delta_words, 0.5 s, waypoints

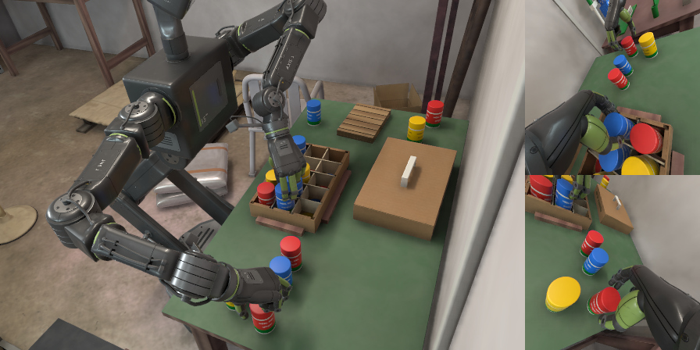R -81 747 478, 0 100 0, 89 0 45, 59, tips 15 10 125, 24 84 126, 7 84 126, -10 40 66, -22 39 60. L -21 725 792, 0 100 0, -33 0 95, 40, tips 15 -18 124, 24 -73 125, 7 -73 125, -10 -42 56, -22 -42 51. Base. Camera 821, -7 65 76, 99 10 0

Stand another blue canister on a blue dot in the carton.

R right 0 open 1t500500500i500500500m500500500r500500500l501500500 L down 19 tipaway 0 close 15t502483497i499509498m500509497r500500500l500500500 B500500500
